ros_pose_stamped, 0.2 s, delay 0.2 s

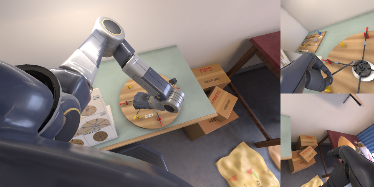R 362 -403 1252, 0 0 -100, 100 0 0, 96, tips 15 -12 123, 21 106 124, 4 106 125, -13 107 122, -28 104 102. L 340 131 879, 0 6 -100, -4 -100 -6, 0, tips 15 -37 124, 16 -55 126, 7 -44 65, -10 -41 59, -22 -41 53. Base. Head 25 62. Camera 91 24 1506, 42 20 -88, 42 -91 0
right_pose: {position: {x: 0.3622, y: -0.4030, z: 1.2520}, orientation: {x: -0.707, y: -0.707, z: -0.001, w: 0.002}}
right_gripper: {position: 0.0960}
right_thumb: {thumb_x: 0.0149, thumb_y: -0.0121, thumb_z: 0.1231}
right_index: {index_x: 0.0211, index_y: 0.1057, index_z: 0.1242}
right_middle: {middle_x: 0.0039, middle_y: 0.1063, middle_z: 0.1253}
right_ring: {ring_x: -0.0125, ring_y: 0.1067, ring_z: 0.1216}
right_little: {little_x: -0.0281, little_y: 0.1044, little_z: 0.1022}
left_pose: {position: {x: 0.3399, y: 0.1309, z: 0.8789}, orientation: {x: -0.999, y: 0.020, z: -0.002, w: 0.028}}
left_gripper: {position: 0.0000}
left_thumb: {thumb_x: 0.0151, thumb_y: -0.0373, thumb_z: 0.1242}
left_index: {index_x: 0.0161, index_y: -0.0548, index_z: 0.1260}
left_middle: {middle_x: 0.0068, middle_y: -0.0437, middle_z: 0.0654}
left_ring: {ring_x: -0.0099, ring_y: -0.0412, ring_z: 0.0587}
left_little: {little_x: -0.0217, little_y: -0.0405, little_z: 0.0528}
base: {forward: 0.0000, left: 0.0000, turn_left: 0.000}
head: {pan: 0.439, tilt: 1.081}

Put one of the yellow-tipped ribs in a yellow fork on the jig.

right_pose: {position: {x: 0.3625, y: -0.4017, z: 1.2522}, orientation: {x: -0.707, y: -0.707, z: 0.000, w: 0.001}}
right_thumb: {thumb_x: 0.0149, thumb_y: -0.0120, thumb_z: 0.1231}
left_pose: {position: {x: 0.3359, y: 0.1248, z: 0.8460}, orientation: {x: -0.999, y: 0.027, z: 0.000, w: 0.024}}
left_thumb: {thumb_x: 0.0154, thumb_y: -0.0448, thumb_z: 0.1219}
left_index: {index_x: 0.0171, index_y: -0.0473, index_z: 0.1234}
left_middle: {middle_x: 0.0067, middle_y: -0.0437, middle_z: 0.0652}
left_ring: {ring_x: -0.0100, ring_y: -0.0409, ring_z: 0.0589}
left_little: {little_x: -0.0214, little_y: -0.0405, little_z: 0.0527}
base: {forward: -0.0001, left: 0.0000, turn_left: 0.000}
head: {pan: 0.436, tilt: 1.081}
